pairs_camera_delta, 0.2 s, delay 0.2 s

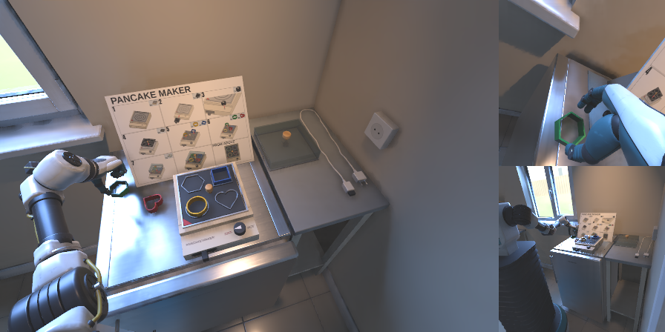R -439 52 742, 0 64 77, 6 -77 64, 61, tips 15 9 124, 24 85 125, 6 85 126, -10 40 66, -22 39 60. Base. Camera 1503, 0 -64 -77

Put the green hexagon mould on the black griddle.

position x=+2 y=+13 z=+16 grip=+8 thumb thumb_x=+0 thumb_y=-4 thumb_z=+0 index index_x=+0 index_y=+4 index_z=+0 middle middle_x=+0 middle_y=+4 middle_z=+0 ring ring_x=+0 ring_y=+0 ring_z=+0 little little_x=+0 little_y=+0 little_z=+0 | base forward=+0 left=+0 turn_left=+0.0
